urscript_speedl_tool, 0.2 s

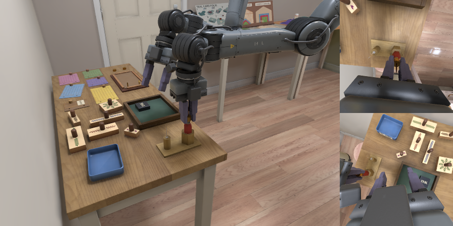R -61 301 706, -31 87 -38, -82 -4 57, 60. L 45 365 602, 0 100 0, 92 0 38, 17. Base. Camera 463, -1 50 87, 100 3 0

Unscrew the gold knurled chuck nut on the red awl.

speedl(in_tool([0.000, 0.000, 0.000, 0.00, 0.00, 0.00]), a=5) # right
rq_move(92) # right
speedl(in_tool([-0.002, 0.000, 0.000, 0.00, 0.01, -2.07]), a=5) # left
rq_move(255) # left
set_base([0.000, 0.000, 0.00])
